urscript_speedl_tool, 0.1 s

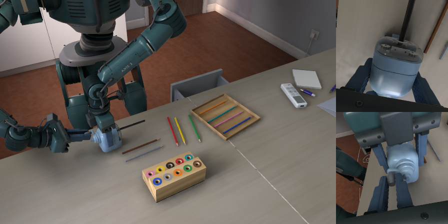R -277 693 692, 76 43 49, 54 1 -84, 14. L -214 714 702, 1 100 -1, 54 -1 -84, 61. Base. Camera 762, 0 65 76, 100 0 0

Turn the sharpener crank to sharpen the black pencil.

speedl(in_tool([0.019, 0.139, -0.009, 0.00, 0.00, 0.00]), a=5) # right
rq_move(227) # right
speedl(in_tool([0.000, 0.000, 0.000, 0.00, 0.00, 0.00]), a=5) # left
rq_move(153) # left
set_base([0.000, 0.000, 0.00])
